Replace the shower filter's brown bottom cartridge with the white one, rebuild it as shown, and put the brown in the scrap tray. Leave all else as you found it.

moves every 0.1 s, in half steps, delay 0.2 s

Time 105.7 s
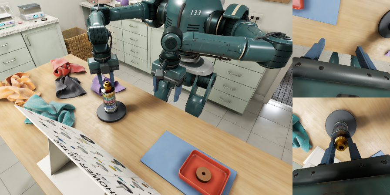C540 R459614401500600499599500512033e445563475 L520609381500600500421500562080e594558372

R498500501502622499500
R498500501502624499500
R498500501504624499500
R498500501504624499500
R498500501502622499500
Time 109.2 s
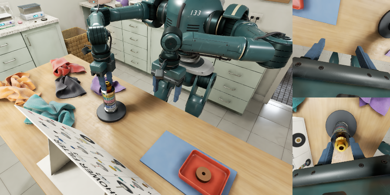C540 R459614401500600500508500600043e445564475 L520609381500600500421500562080e594558372

R500502500500378500500
R500500500498376501500
R500500500497384499485
R500500500498430501500
R500500500500488500500
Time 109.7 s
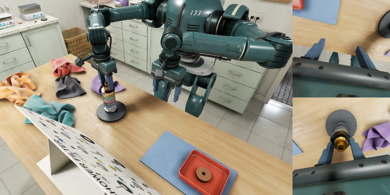C540 R459614401500600500420500561043e445565475 L520609381500600500421500562080e594558372

R498500501502550499500
R498500501502596499500
R498500501503620501500
R498500501503624501490e500492500
R498500501503624501500
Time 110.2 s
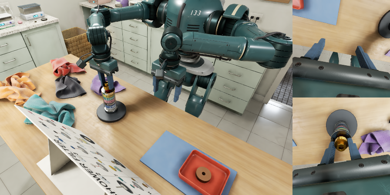C540 R459614401501600500430500572033e445565475 L520609381500600500421500562080e594558372

R498500501503624501500
R498500501503622501500
R498500501503622501500
R498500501503622501500
R498500501504624499500
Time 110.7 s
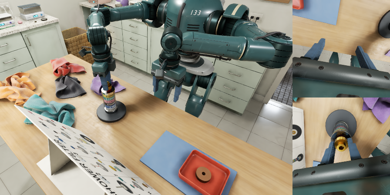C540 R459614401500600500533500594033e445564475 L520609381500600500421500562080e594558372

R498500501504622499500
R498500501504622499500
R498500501504622499500
R498500501504622499500
R498500501504622499500
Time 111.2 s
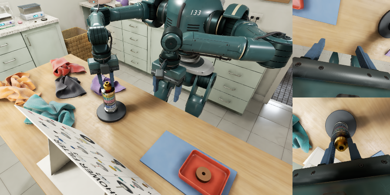C540 R459614401500600499599500512033e445564476 L520609381500600500421500562080e594558372

R498500501502624499500
R498500501502624499500e501492497
R498500501502624499500
R498500501502624499500
R498500501504622499500
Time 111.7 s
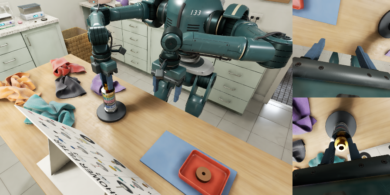C540 R459614401500600499555500416033e445563476 L520609381500600500421500562080e594558372

R496500501504622499500
R496500501504624501500
R496500501504624501500
R496500501504614501500
R498500501504574499500
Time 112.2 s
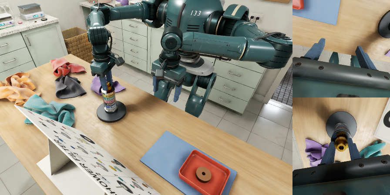C540 R459614401500600499450499414033e445562476 L520609381500600500421500562080e594558372

hold
R499500503502504499500
hold
R499500503502500499500
R498500501502492499510
R498500501502450499500
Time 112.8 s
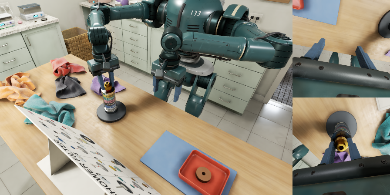C540 R459614401500600499418499443033e445562476 L520609381500600500421500562080e594558372

R498500501500404500500
R501500502500382500500
R501500502498378501500
R502500499497376499500
R499500498497378499500
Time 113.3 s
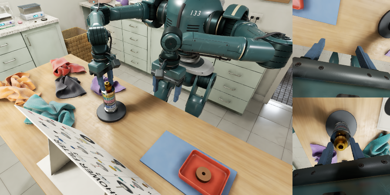C540 R459614402499600500471500404043e445563475 L520609381500600500421500562080e594558372

R500500500498378501500
R500500500498376501500
R500500500498378501500
R500500500498376501500
R500500500498376501500
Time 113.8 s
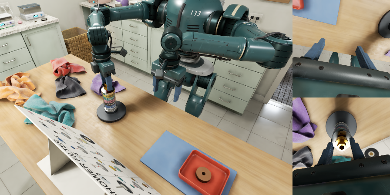C540 R459614401500600500573500432043e445564475 L520609381500600500421500562080e594558372

R500500500497378499500e500492500
R500500500497376499500
R500498500498376501500
R500500500498378501500
R500500500498378501500
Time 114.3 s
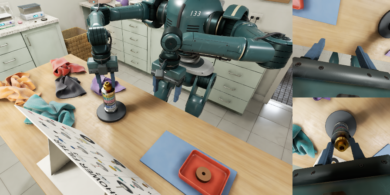C540 R459614401500600500593500537043e445563476 L520609381500600500421500562080e594558372

R500500500497376499500
R500500500497376499500
R500502500498378501500
R500500500498378501500
R500500500498376501500
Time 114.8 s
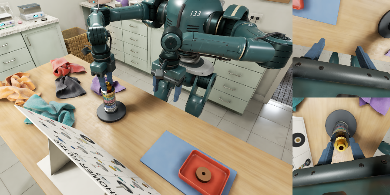C540 R459614401501600500508500600043e445564476 L520609381500600500421500562080e594558372

R500500500498376501500
R500500500498378501500
R500500500500386500485
R500500500500430500500
R500500500500486500500
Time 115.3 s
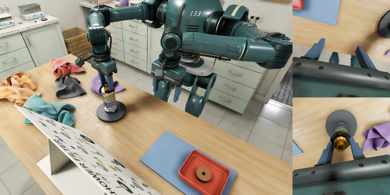C540 R459614401500600500421500561043e445565475 L520609381500600500421500562080e594558372

R498500501500550500500
R498500501502596499500
R498500501502618499500
R498500501503626501490
R498500501503624501500
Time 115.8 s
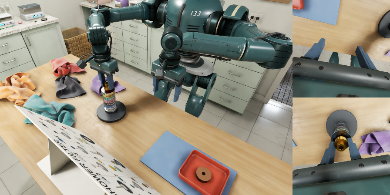C540 R459614401501600500430500571033e445565475 L520609381500600500421500562080e594558372

R498500501503624501500
R498500501503624501500e500492500
R498500501503624501500
R498500501504624499500
R498500501504622499500
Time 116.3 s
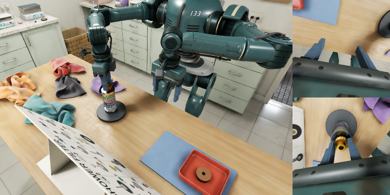C540 R459614401500600499523501597033e445564476 L520609381500600500421500562080e594558372

R498500501504622499500
R498500501504624499500
R498500501504624499500
R498500501504622499500
R498500501504624499500
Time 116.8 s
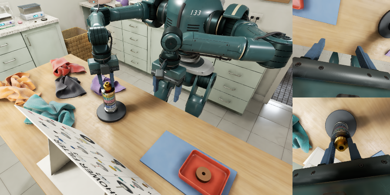C540 R459614401500600499599501512033e445564476 L520609381500600500421500562080e594558372

R498500501504622499500
R498500501502622499500
R498500501502622499500
R498500501502622499500e501490497
R498500501504624499500
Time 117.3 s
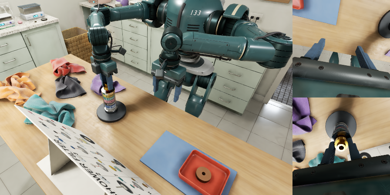C540 R459614401500600499555500417033e445564475 L520609381500600500421500562080e594558372

R498500501504622499500
R498500501504624501500
R498500501504622501500
R498500501504614501500
R498500501504574499500
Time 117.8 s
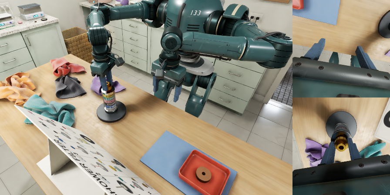C540 R459614401500600499459499409033e445562476 L520609381500600500421500562080e594558372

hold
hold
R498500501502500499500
hold
hold
R498500501502452499510
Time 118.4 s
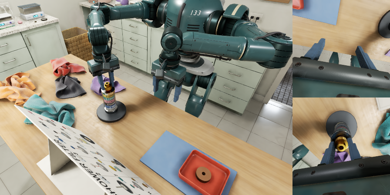C540 R459614401500600499417499444033e445562475 L520609381500600500421500562080e594558372

R498500501500406500500
R500500500500386500500
R501500502500386500500
R501500502499386498500
R500500500497384499500
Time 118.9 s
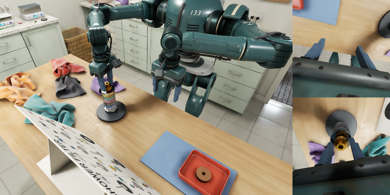C540 R459614401499600500477500403043e445563475 L520609381500600500421500562080e594558372

R499500498497384499500
R502500499498384501500
R502500499498384501500
R500500500498386501500
R498500501497386499500
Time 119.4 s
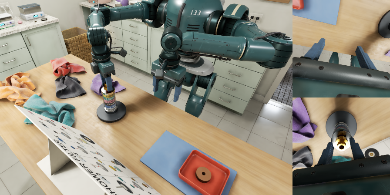C540 R459615401500600500565500424043e445563475 L520609381500600500421500562080e594558372

R500500500497384499500
R500500500498384501500
R500500500498384501500
R500500500497386499500
R500500500497386499500
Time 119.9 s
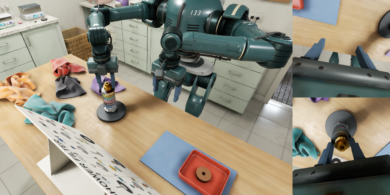C540 R459614401500600500596500529043e445564475 L520609381500600500421500562080e594558372

R500500500498386501500
R500500500498384501500
R500500500498384501500
R500500500498386501500
R500500500500386500500
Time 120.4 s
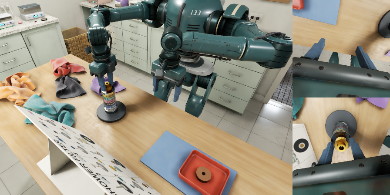C540 R459614401500600500524500597043e445565475 L520609381500600500421500562080e594558372

R500500500500384500500
R500500500497384499500
R500500500497392499480
R500500500498436501500
R500500500500488500500
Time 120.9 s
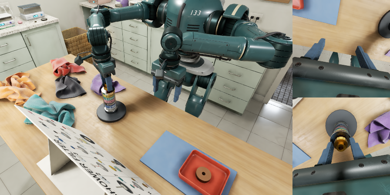C540 R459615401500600500429500571042e445565475 L520609381500600500421500562080e594558372

R499500503502544499500
R498500501502584499500e501492497
R498500501503604501500
R498500501503608501500
R498500501503608501500
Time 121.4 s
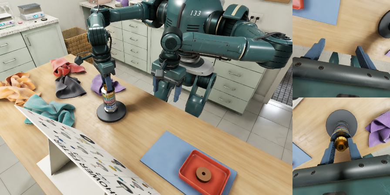C540 R459615401500600500462501593034e445564475 L520609381500600500421500562080e594558372

R498500501503608501500
R498500501504608499500
R498500501504606499500
R498500501504606499500
R498500501504606501500
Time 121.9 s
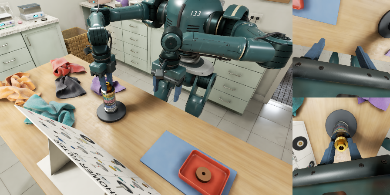C540 R459615401500600499555501583034e445564476 L520609381500600500421500562080e594558372

R498500501504606499500
R498500501502608499500
R498500501502608499500
R498500501504608499500
R498500501504606499500
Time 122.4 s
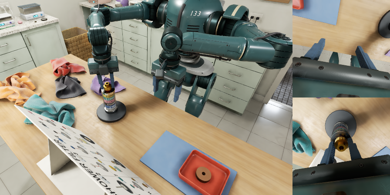C540 R459615401500600499600500502034e445564476 L520609381500600500421500562080e594558372

R498500501502604499500
R498500501502590499500
R498500501502576499500
R498500501502568499500
R498500501503564501500
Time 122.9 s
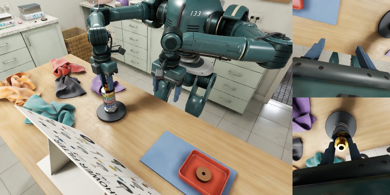C540 R459615401500600500567500426034e445564475 L520609381500600500421500562080e594558372

R498500501503564501500
R498500501503566501500
R498500501503566501500
R498500501503564501500
R498500501503564501500
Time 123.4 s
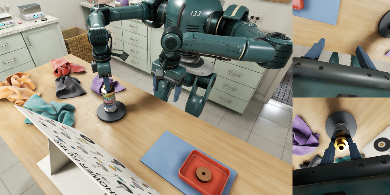C540 R459615401500600499515499401034e445563476 L520609381500600500421500562080e594558372

R498500501502564499500
R498500501502566499500
R498500501502564499500
R498500501503548501500
R498500501502532499500
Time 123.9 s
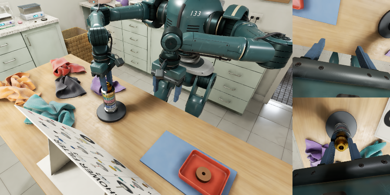C540 R459615401500600499458499409033e445563476 L520609381500600500421500562080e594558372

R500500500502524499500
R500500500502522499500
R502500499500522500500
R502500499500526500500
R502500499500540500500
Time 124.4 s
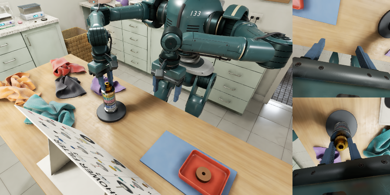C540 R459615402500600500438500421033e445563475 L520609381500600500421500562080e594558372

R502500499502552499500
R500500500500484500500
hold
hold
hold
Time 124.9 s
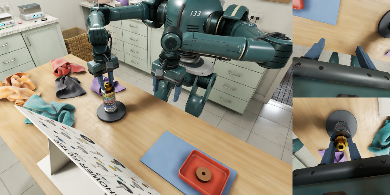C540 R459615402500600500433500426033e445563475 L520609381500600500421500562080e594558372

hold
R500500500500498500528
hold
hold
hold
hold
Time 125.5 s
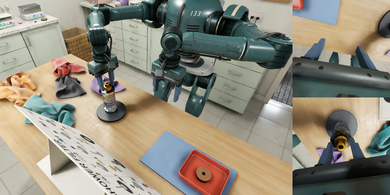C540 R459615402500600500434500425051e445563475 L520609381500600500421500562080e594558372

hold
R500494500
R500482500
R501464502
R499442504
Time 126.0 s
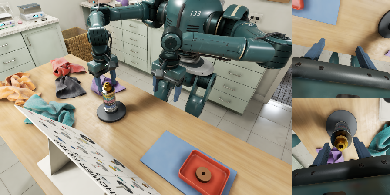C540 R459613402500600500434500425061e445562475 L520609381500600500421500562080e594558372

R498438518500500500528
R494452543
R490472572
R486486601
R487494611
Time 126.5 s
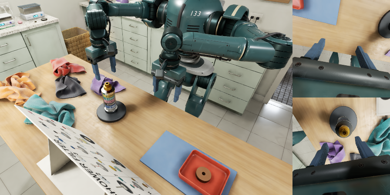C540 R458601410500600500434500425078e441557483 L520609381500600500421500562080e594558372

R489496609
R491498586
R494500560
R497500533
R498500513
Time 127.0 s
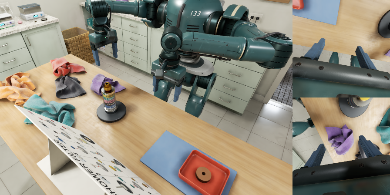C540 R455600433500600499434499425089e433558503 L520609381500600500421500562080e594558372

hold
hold
hold
hold
hold
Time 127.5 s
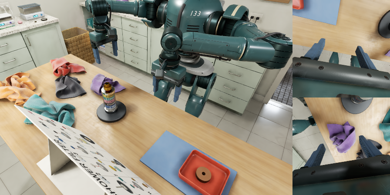C540 R455600436500600500434500425089e433558507 L520609381500600500421500562080e594558372

hold
hold
hold
hold
hold
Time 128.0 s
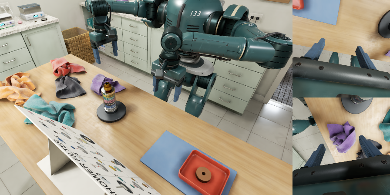C540 R455600436500600500434500425089e433558506 L520609381500600500421500562080e594558372

done
